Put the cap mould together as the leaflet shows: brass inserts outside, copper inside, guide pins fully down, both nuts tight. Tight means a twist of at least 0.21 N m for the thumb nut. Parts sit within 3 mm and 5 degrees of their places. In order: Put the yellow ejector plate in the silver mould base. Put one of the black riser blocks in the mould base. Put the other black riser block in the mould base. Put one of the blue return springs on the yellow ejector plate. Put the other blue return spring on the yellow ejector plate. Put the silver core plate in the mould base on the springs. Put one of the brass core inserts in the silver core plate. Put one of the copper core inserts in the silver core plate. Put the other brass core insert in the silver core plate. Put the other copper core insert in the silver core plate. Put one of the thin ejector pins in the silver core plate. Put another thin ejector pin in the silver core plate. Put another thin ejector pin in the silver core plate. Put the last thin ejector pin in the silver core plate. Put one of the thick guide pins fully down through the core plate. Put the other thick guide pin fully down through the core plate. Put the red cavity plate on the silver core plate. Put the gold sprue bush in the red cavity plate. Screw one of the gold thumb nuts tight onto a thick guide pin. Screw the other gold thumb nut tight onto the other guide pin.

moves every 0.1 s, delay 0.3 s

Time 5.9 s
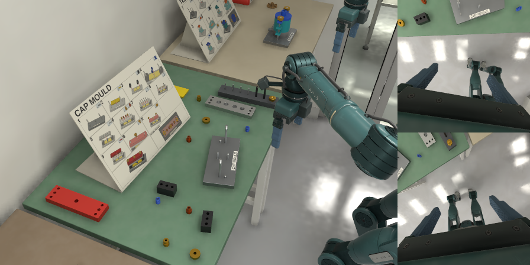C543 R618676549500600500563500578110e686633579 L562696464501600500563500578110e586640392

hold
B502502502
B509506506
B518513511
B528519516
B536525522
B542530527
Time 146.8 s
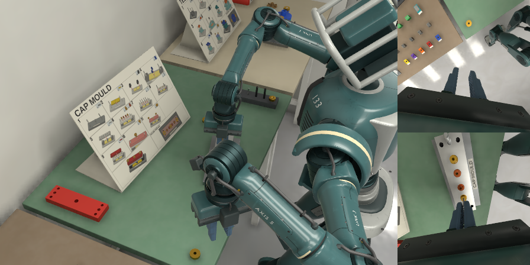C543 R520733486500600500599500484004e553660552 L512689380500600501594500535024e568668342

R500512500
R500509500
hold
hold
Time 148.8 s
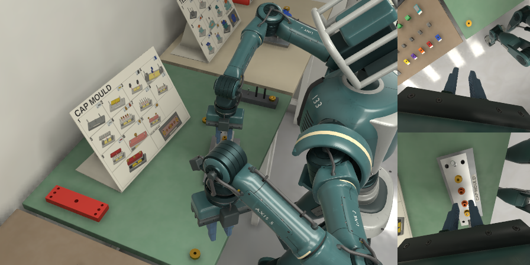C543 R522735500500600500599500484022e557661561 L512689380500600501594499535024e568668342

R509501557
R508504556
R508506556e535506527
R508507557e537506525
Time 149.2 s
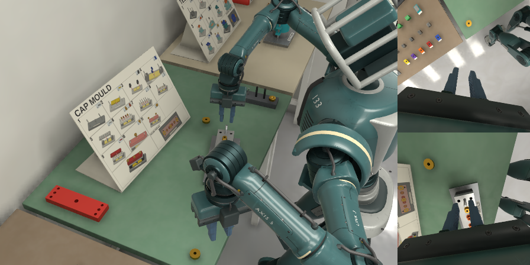C543 R525732523500600500599500484022e571660578 L512689380500600501594499535024e568668342

R508507557500500500500e536508522
R508507556e534508518
R509508557e532508515
R508507556e531509513
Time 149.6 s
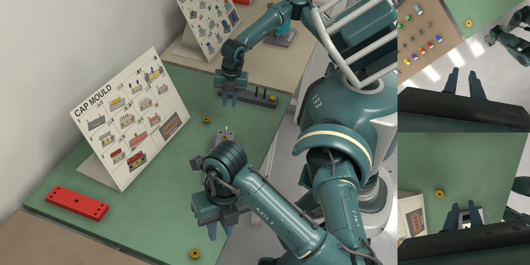C543 R529734547500600500599500484022e586662590 L512689380500600501594500535024e568668342

R508507557e527508510
R508507556
R507506553
R507506545
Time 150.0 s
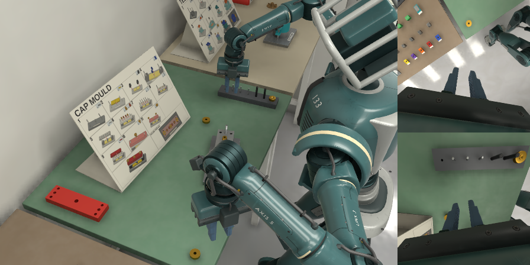C543 R533737570500600500599500484022e600666597 L512689380500600501594500535024e568668342

R505504528
hold
hold
R499499499
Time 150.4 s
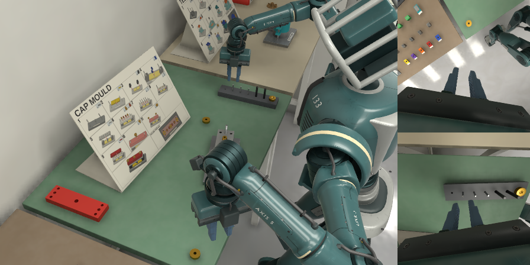C543 R536740591500600500599500484022e609669599 L512689380500600501594500535024e568668342

R499501500
R499509499
R499517499
R500520499
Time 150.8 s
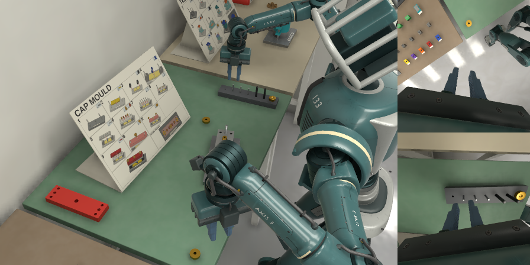C543 R536740592500600500599500484022e610670599 L512689380500600501594500535024e568668342

R500518500
R500511500
hold
hold
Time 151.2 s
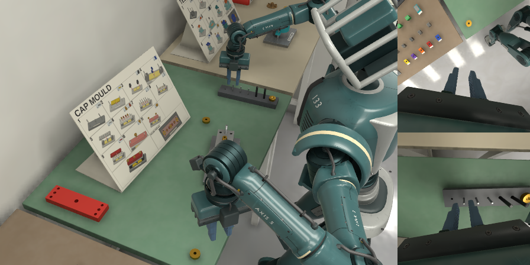C543 R536746591500600500599500484022e609672599 L512689380500600501594500535024e568668342

R500500500500500500478
hold
hold
hold
hold
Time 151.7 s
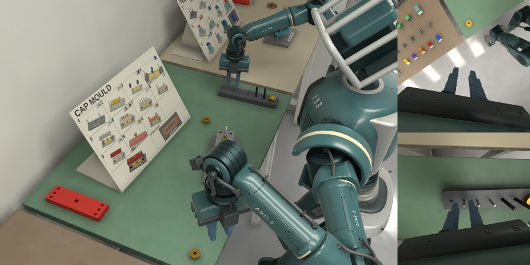C543 R535748591500600500599500484021e608673599 L512689380500600501594500535024e568668342

hold
hold
hold
R500487499
R499475496e501488499
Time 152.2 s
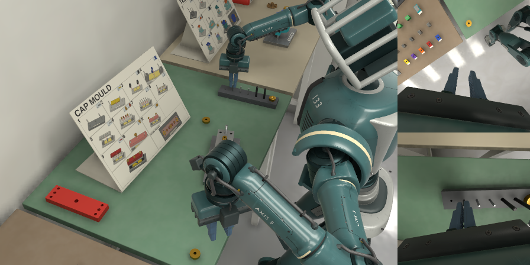C543 R535748591500600500599500483004e608673599 L512689380500600501594500535024e568668343

R497470487
R496474475
R494478461
R493483451
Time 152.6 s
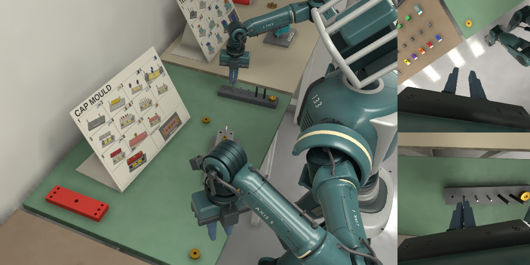C543 R535742590500600500599500483004e609671599 L512689380500600501594500535024e568668343

R492485446
R492486446e475487490
R492486447e473485487
R492485446
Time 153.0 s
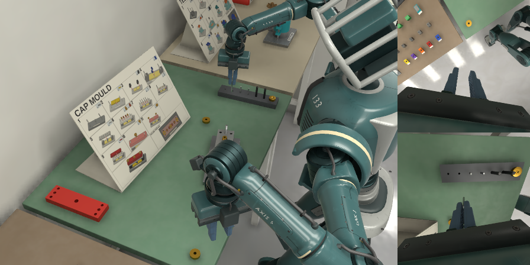C543 R533733573500600501599500483004e605666598 L512689380500600501594500535024e568668342

R492485445
R492485446
R492485446
R492485446e468485473
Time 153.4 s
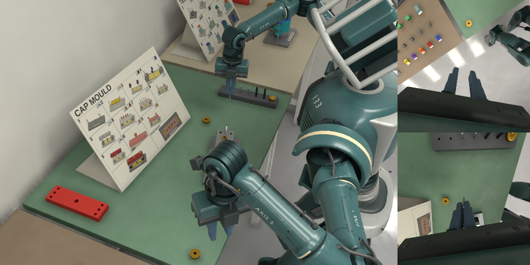C543 R529727551500600501599500483004e593661593 L512689380500600501594500535024e568668342

R492487446e469485471
R492490446e469488468
R492499446
R492507446
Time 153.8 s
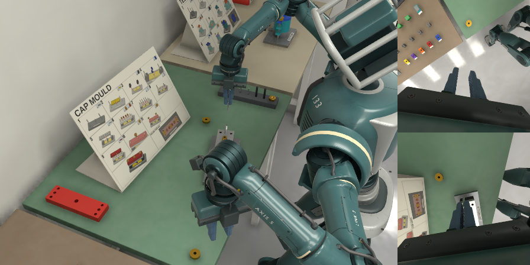C543 R526721528500600501599500484004e580655583 L512689380500600501594500535024e568668342

R493512448
R493514454
R495517468
R497519481
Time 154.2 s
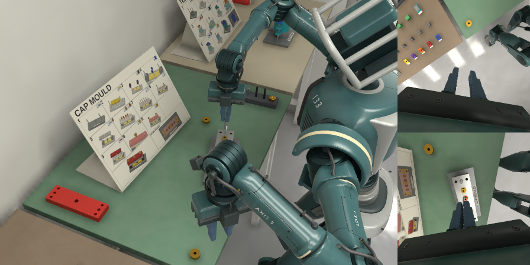C543 R523721505500600501599500484004e566652569 L512689380500600501594500535024e568668342

R499514493
hold
hold
hold
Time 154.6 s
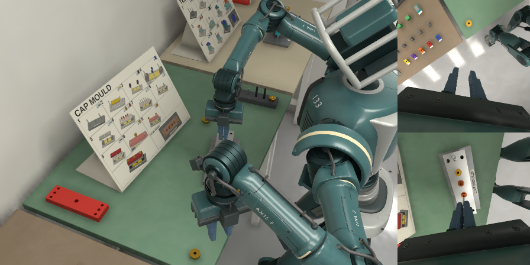C543 R521728493500600500599500483004e557656558 L512689380500600501594500535024e568668342

R501504501
R501508501
R501509501
R500507500
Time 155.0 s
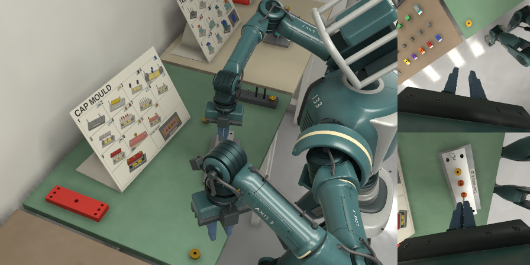C543 R521729493500600500599500484004e557656558 L512689380500600501594500535024e568668342

hold
hold
hold
R500500500
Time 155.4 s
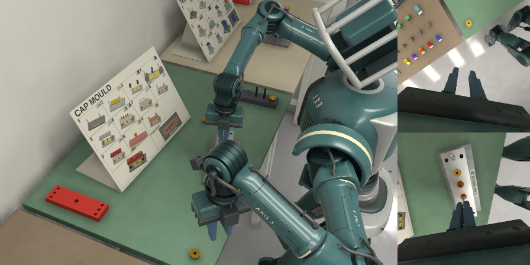C543 R521731493500600500599500484004e557658558 L512689379500600501594500535024e568668342

R500497500
R500496500
hold
hold
hold
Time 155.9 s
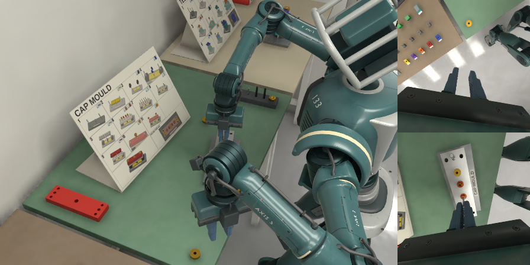C543 R521731493500600500599500484004e557658558 L512689380500600501594500535024e568668342

R500502500
R500504500
R500506500
R499505500
hold
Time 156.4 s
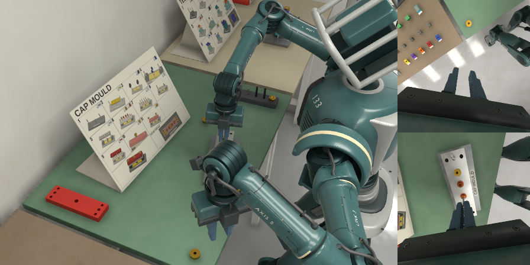C543 R521731493500600500599500484004e557657558 L512689380500600501594500535024e568668342

hold
hold
R500500500
R500497500e501495499
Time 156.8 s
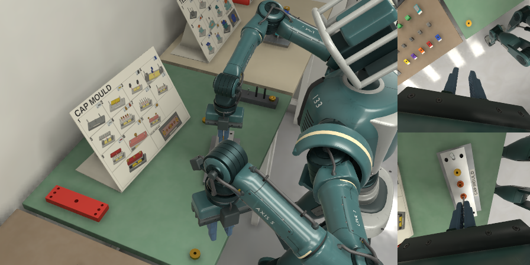C543 R521731493500600500599500484004e556658558 L512689380500600501594500535024e568668342

R500496500
hold
hold
hold
R500502501
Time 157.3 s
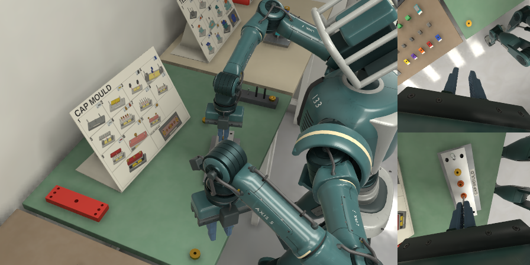C543 R521730493500600500599500484004e557656557 L512689380500600501594500535024e568668342

R500504502
R500506502
R500505501
R500505500
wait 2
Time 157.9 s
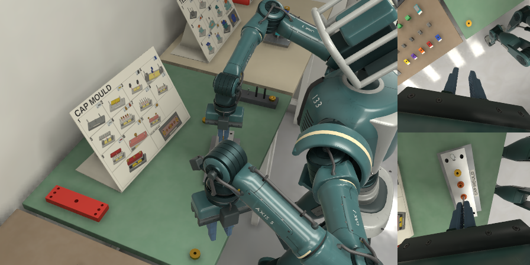C543 R521731494500600500599500484004e557657558 L512689380500600501594500535024e568668342

hold
R500500501
R500497500500500500500
R500496500
hold
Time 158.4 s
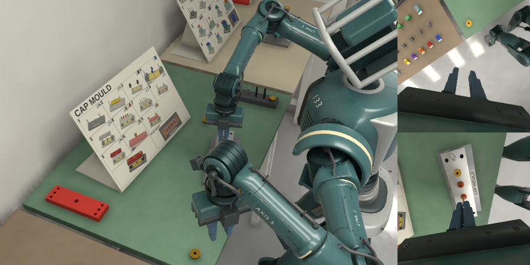C543 R521731494500600500599500484004e557657558 L512689379500600501594500535024e568667342

hold
hold
R499502499
R499504498
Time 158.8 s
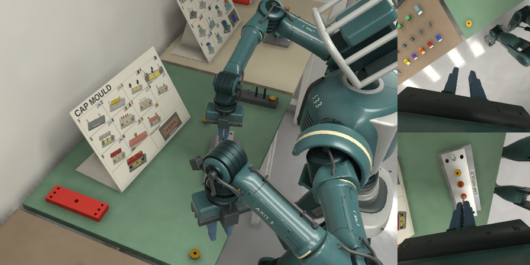C543 R521730494500600500599500483004e557657558 L512689380500600501594500535024e568668342

R500506499
R500505500
hold
R500501500
R500501500
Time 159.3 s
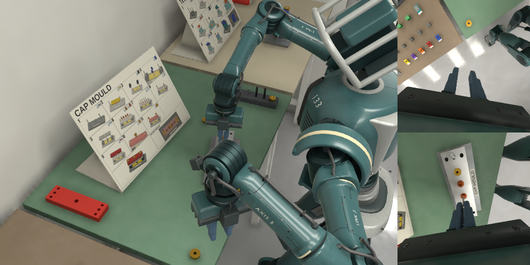C543 R521731493500600500599500484004e556657557 L512689380500600501594500535024e568668342

hold
hold
hold
R500508500
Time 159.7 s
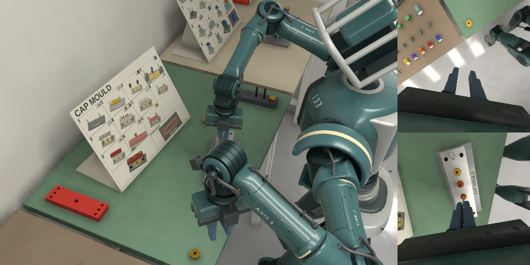C543 R521732493500600500599500484004e556658557 L512689380500600501594500535024e568668342

R500516500
R500518500
R500515500
R500511500
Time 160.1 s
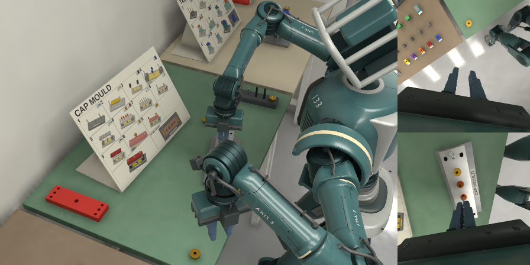C543 R521734493500600500599500484004e556658557 L512689380500600501594500535024e568668342

R500509500
hold
R500502500
hold
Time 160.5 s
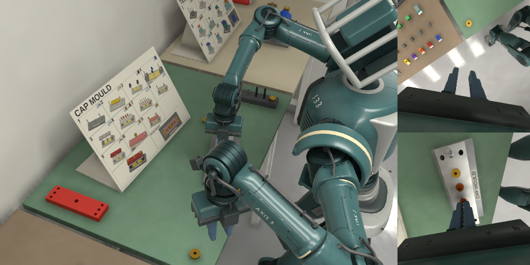C543 R521740493500600500599500483004e555662557 L512689380500600501594500535024e568668342

hold
R500500500500500500510
hold
hold
hold
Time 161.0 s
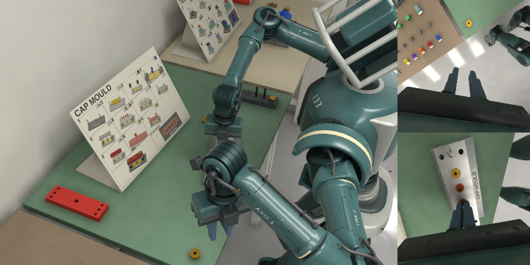C543 R521741493500600500599500483004e555662557 L512689380500600501594500535024e568668342

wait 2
R501492504500500500508
R502484511
R505482524
R509485536
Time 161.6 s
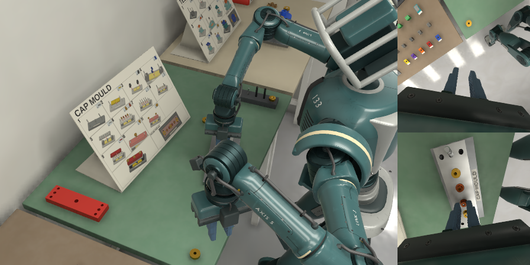C543 R521741493500600500599500483014e555662557 L512689380500600501594500535024e568668342

R511487545e528489536
R511489550
R512494551
R512499551
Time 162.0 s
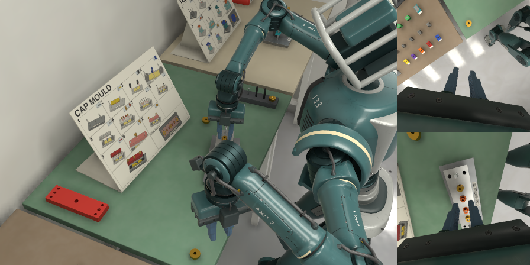C543 R523734505499600500599501483022e560659565 L512689380500600501594499535024e568668342

R512504553
R512506553
R512507551e536506525
R512506551e537504522
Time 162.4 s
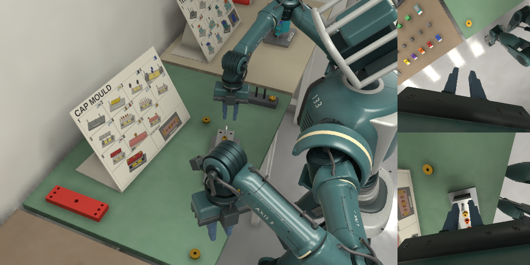C543 R528732526499600500599501483022e574657580 L512689380500600501594500535024e568668342

R512506551
R512507552
R512507552
R512506552
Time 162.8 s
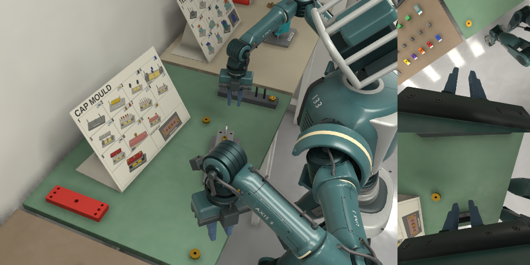C543 R533735548499600500599500483022e590660591 L512689380500600501594499535024e568668342

R512507551
R512507551e526507506
R511506548
R509504541
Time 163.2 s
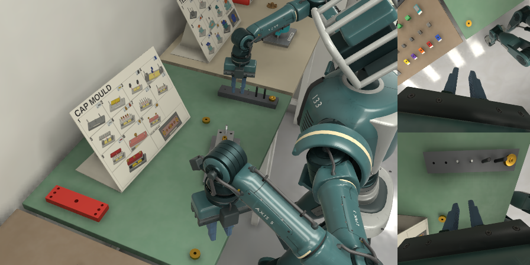C543 R539737570500600500599500484022e605665598 L512689380500600501594500535024e568668342

R505503524
R502501509
hold
hold
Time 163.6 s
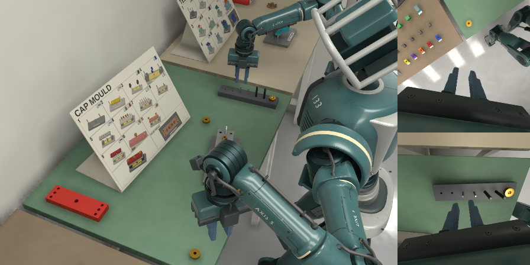C543 R543740588500600500599500483022e616668600 L512689380500600501594500535024e568668342

R499509500
R499518500
R500522500
R500518499
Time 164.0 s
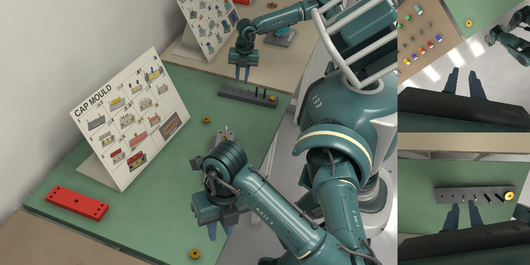C543 R543740589500600500599500483022e617669600 L512689380500600501594500535024e568668342

R500511499
R500504500
hold
R500500500500500500478
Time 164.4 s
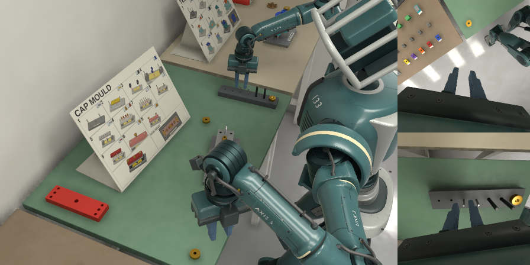C543 R543748589500600500599500483022e615671600 L512689380500600501594500535024e568668342

R500500500
hold
hold
hold
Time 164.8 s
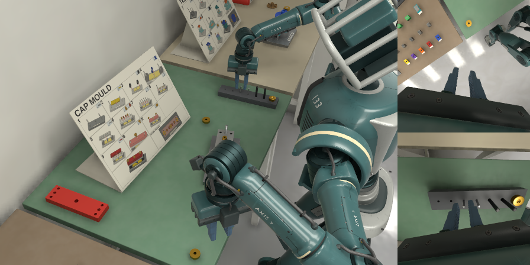C543 R543748589500600500599500483016e615671600 L512689380500600501594500535024e568668342

hold
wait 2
R500487499
R499474497
R497468488e499486498
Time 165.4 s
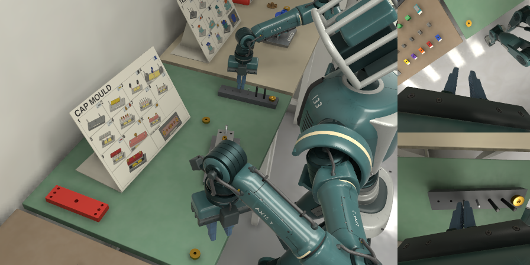C543 R543748589500600500599500483004e615671600 L512689380500600501594500535024e568668342

R494470477
R491476463
R489481452
R487484446
